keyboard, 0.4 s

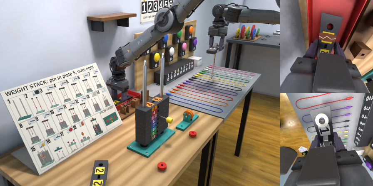R 445 330 1422, 0 100 0, -82 0 58, 47. L -108 559 1179, 0 100 0, 78 0 -62, 56. Base. Camera 577, 0 40 92, 100 0 0

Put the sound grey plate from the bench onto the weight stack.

R> x10 L> d4 r35 s1
